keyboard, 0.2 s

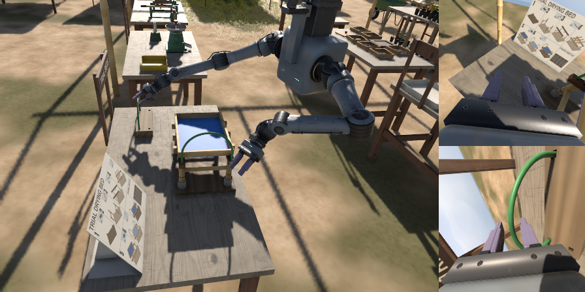R -447 902 1709, -79 59 -15, 58 81 11, 36. L 121 808 985, -59 59 -55, -68 0 74, 42. Base. Camera 1079, 4 58 82, 100 -6 0

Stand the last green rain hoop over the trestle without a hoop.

R> x36
